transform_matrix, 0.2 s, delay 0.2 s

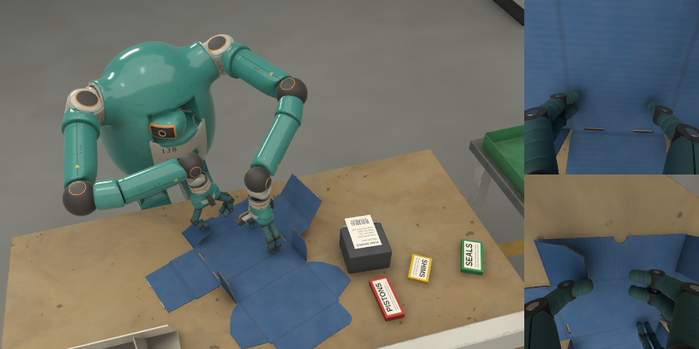R 411 -38 893, 9 17 -98, -4 99 17, 44, tips 0 -32 130, 12 29 131, -12 29 131. L 529 48 868, 1 0 -100, -100 0 -1, 95, tips 0 58 145, 12 -51 146, -12 -57 146. Base. Camera 1487 -505 2180, -62 37 -69, 55 83 -5
right matrix: -0.995 -0.040 0.095 0.411 -0.023 0.985 0.169 -0.038 -0.100 0.165 -0.981 0.893; gripper: 0.044; thumb: 0.000 -0.032 0.130; index: 0.012 0.029 0.131; middle: -0.012 0.029 0.131
left matrix: 0.004 -1.000 0.011 0.529 -1.000 -0.004 -0.002 0.048 0.002 -0.011 -1.000 0.868; gripper: 0.095; thumb: 0.000 0.058 0.145; index: 0.012 -0.051 0.146; middle: -0.012 -0.057 0.146
base: 0.000 0.000 0.000

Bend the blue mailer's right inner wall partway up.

right matrix: -0.990 -0.111 0.091 0.448 -0.099 0.988 0.123 -0.082 -0.104 0.112 -0.988 0.914; gripper: 0.043; thumb: 0.000 -0.031 0.130
left matrix: 0.003 -1.000 -0.007 0.528 -1.000 -0.003 -0.001 0.048 0.001 0.007 -1.000 0.853; gripper: 0.093; thumb: 0.000 0.054 0.146; index: 0.012 -0.053 0.146; middle: -0.012 -0.058 0.147
